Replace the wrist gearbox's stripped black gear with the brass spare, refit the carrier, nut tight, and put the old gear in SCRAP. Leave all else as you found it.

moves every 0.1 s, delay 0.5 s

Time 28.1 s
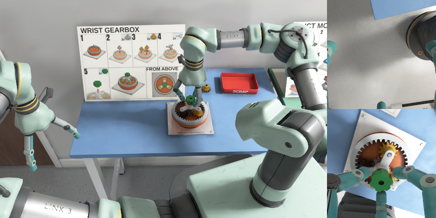C547 R518673423500600500596500472041t500471647i525514647m475514646e589611415 L411657362500600500595500532142t500582647i571459647m429459647e417593291

R501499499500577500500
R501499499500577500500e498513504
R501499499500577500500
R501499499500577500500
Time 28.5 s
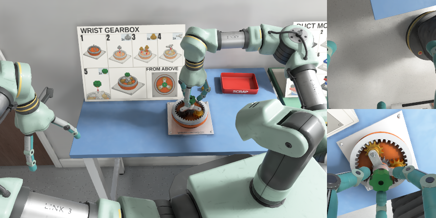C547 R518673423500600500544500410041t500471647i525514647m475514646e589613416 L411657362500600500595500532142t500582647i571459647m429459647e417593291

R502499499500577500500
R502499499500575500500t500504500i496498500m503498500
R502499500500564500500t500505500i495497500m504498500
R501499500500550500500t500505500m504498500
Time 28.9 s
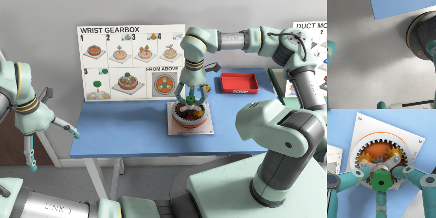C547 R518673423500600500464500407041t500471647i525514647m475514646e589616417 L411656362500600500595500532142t500582647i571459647m429459647e417593291

R501499499500531500500t500505500i495497500m504498500
R501499499500517500500t500505500i495497500m504498500
Rt500505500i499500500m504498500
Rt500501500i498499499m501500500
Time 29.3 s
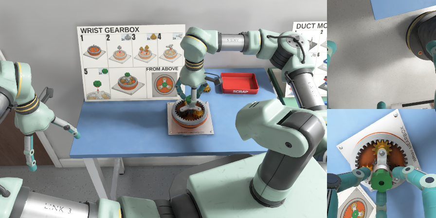C547 R519673423500600500408500461036t500474647i522513647m477513646e589620418 L411657362500600500595500532142t500582647i571459647m429459647e417593291

Rt500508496i489494494m510494495
Rt500513493i481490490m516490491
R501499499500498500500t500514494i481490490m517490491
R501498499500488500500t500513494
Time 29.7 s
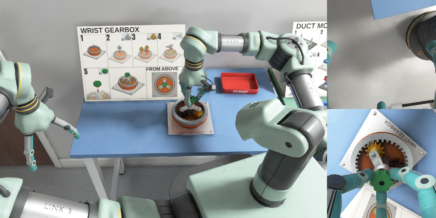C547 R519673423500600500401500488028t500479647i519511647m480511647e589621419 L411657362500600500595500532142t500582647i571459647m429459647e417593291

R501498499500474500500
R501498499500457500500
R501498499500443500500
R501498499500434500500
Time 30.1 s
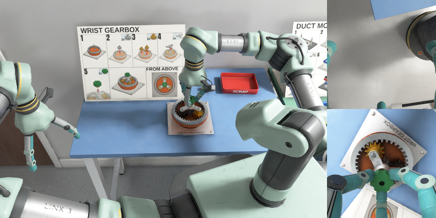C547 R519673423500600500401500488025t500480646i518510646m482511646e589621419 L411657362500600500595500532142t500582647i571459647m429459647e417593291

R501498499500430501500
R501498499500428501500
R501498499500427501500t500515493i481489489m519490490
R501498499500427500500t500517492i479487488m521489488
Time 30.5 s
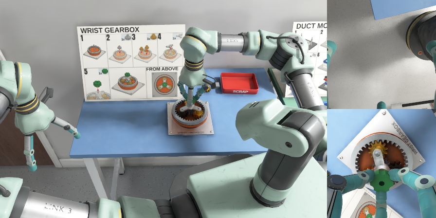C547 R519673423500600500412500453025t500480646i518510646m481510646e589619418 L411657362500600500595500532142t500582647i571459647m429459647e417593291

R501498499500427500500t500518491i477486486m523488487
R501498499500427500500
R502498499500427500500
R502498499500427500500
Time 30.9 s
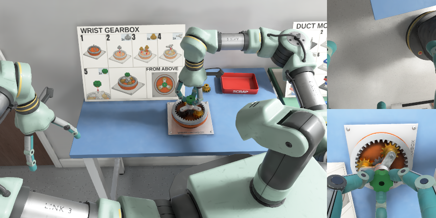C547 R519673423500600500469500405025t500480646i518510646m481510646e589616417 L411657362500600500595500532142t500582647i571459647m429459647e417593291

R502498499500428500500
R502498499500428501500
R502498499500428501500
R502498499500427501500
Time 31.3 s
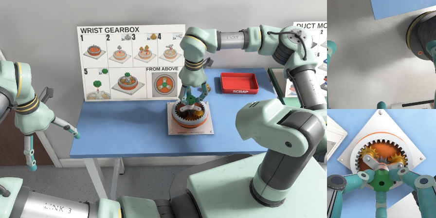C547 R518673423500600500545500411025t500480646i518510646m482510646e589613416 L411657362500600500595500532142t500582647i571459647m429459647e417593291

R502498499500427500500
R502498499500427500500
R502498499500427500500
R502498499500427500500
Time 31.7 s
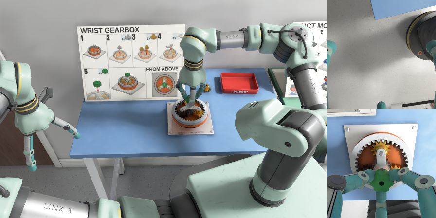C547 R518673423500600500595500468025t500480646i518510646m482510646e589611415 L411657362500600500595500532142t500582647i571459647m429459647e417593291

R502498499500427500500
R502498499500427500500
R502498499500427501500
R502498499500427501500
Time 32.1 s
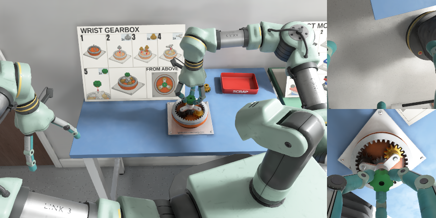C547 R518673423500600500590500544025t500480646i518510646m482510646e589609415 L411657362500600500595500532142t500582647i571459647m429459647e417593291

R502498500500428500500
R502498500501428500500
R502498500501431500500t500514493i482490490m518491490
R502498500500450500500t500505498i494496497m506497497
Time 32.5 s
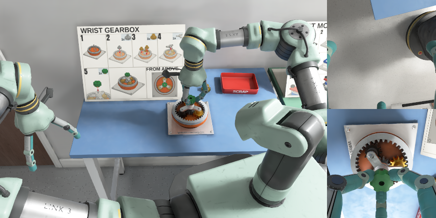C547 R518673423500600500532500595025t500480646i518510646m482510646e588607414 L411657362500600500595500532142t500582647i571459647m429459647e417593291

R502498500500473500500t500499500i501500500m499500500
R501498499500496500500t500498500i502501500m498501500
R501499499500513500500t500497500i502501500m497501500
R501499499500533500500t500496500i503502500m497502500
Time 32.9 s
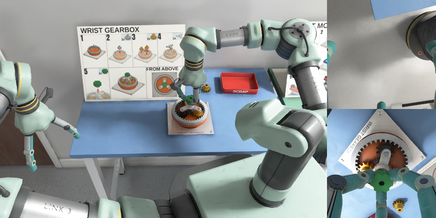C547 R518673423500600500457500590025t500480646i518510646m482510646e588606413 L411657362500600500595500532142t500582647i571459647m429459647e417593291

R501499499500550500500t500494500i504503500m495503500
R501499499500563500500m497502500
R501499499500569500500
R501499499500572500500
